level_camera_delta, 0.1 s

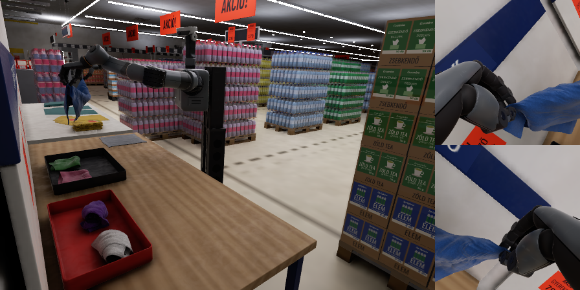R -882 106 1717, -34 88 -32, -65 -47 -60, 0, tips 18 43 122, 24 57 124, 6 56 124, -13 52 121. L -752 107 1328, -34 94 -2, 94 34 4, 0, tips 17 -42 121, 25 -59 124, 6 -57 124, -13 -54 121. Base. Camera 537, 1 29 96, 100 -4 0

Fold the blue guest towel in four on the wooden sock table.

R500500500500500500500t501509497i499492497m500498499r500500500 L500500500t501493497i499507498m500503499r500500500 B500500500
